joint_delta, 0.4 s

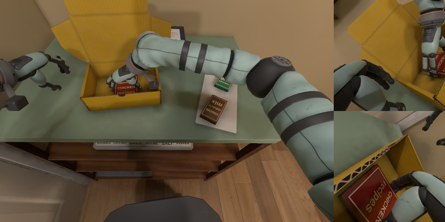R joints 89 31 -68 82 99 -58 -13, 562 84 14, 26 3 -96, -1 100 3, 81, tips 12 -11 103, 17 84 106, 4 84 106. L joints 38 40 8 133 83 -113 55, 508 231 124, 32 -12 -94, -88 33 -34, 36, tips 12 -15 104, 18 -64 105, 3 -63 105. Torso joints 173. Base. Camera 186 -9 415, 54 -9 -84, -12 -99 3

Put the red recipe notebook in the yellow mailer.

R500502500502500499500499t500500500i500500500 L500500500500500500500501t499500500i500500500m500500500 B500500500
